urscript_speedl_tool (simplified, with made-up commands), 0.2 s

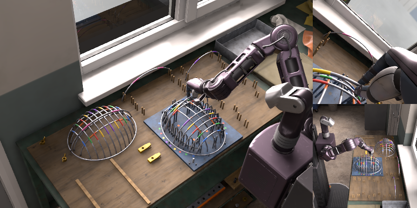R 161 1090 1062, -12 98 18, -52 -21 83, 0, tips 12 33 105, 14 46 106, 6 38 56, -8 35 50, -18 34 45. Base. Camera 1269, 2 73 68, 100 -3 0

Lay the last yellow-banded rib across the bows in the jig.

speedl(in_tool([0.000, -0.007, 0.030, 0.00, 0.00, 0.00]), a=5)
rq_move(255)
set_thumb([0.000, 0.000, 0.000])
set_index([0.000, 0.000, 0.000])
set_middle([0.000, 0.000, 0.000])
set_ring([0.000, 0.000, 0.000])
set_little([0.000, 0.000, 0.000])
set_base([0.000, 0.000, 0.00])
